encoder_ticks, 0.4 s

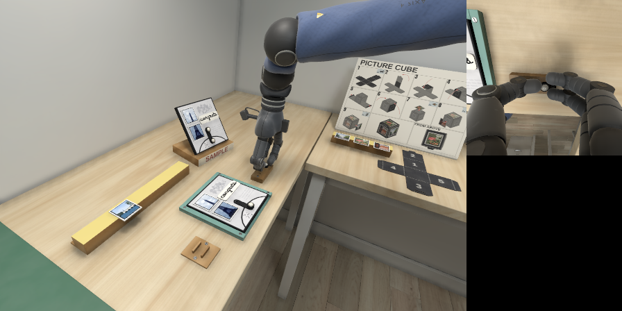R joints 0 130 -20 95 -66 38 -156, 514 -826 19, 0 0 -100, -31 -95 0, 7, tips 0 -16 158, 15 12 158, -15 16 161. Torso joints 314. Base. Camera 517 -213 415, 12 -84 -52, -98 -18 7
2051,3530,1823,3134,1292,2478,274,7,0,-16,158,15,12,158,-15,16,161,314,0,0,2048

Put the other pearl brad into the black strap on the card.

2072,3543,1836,3159,1287,2463,297,0,0,-11,156,15,11,159,-15,12,158,315,0,0,2048
